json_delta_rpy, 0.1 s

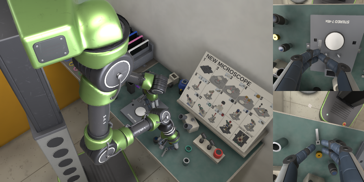R 353 -203 774, -3 6 -100, -51 85 7, 15, tips 0 -17 145, 12 15 147, -12 15 147. L 384 23 803, 0 -12 -99, -20 97 -12, 0, tips 0 8 144, 12 -4 146, -12 -7 147. Base. Camera -59 -692 1991, 28 56 -78, 89 -45 0

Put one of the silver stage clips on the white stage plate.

{"left": {"position": {"x": 0.2, "y": 3.0, "z": -2.9}}}
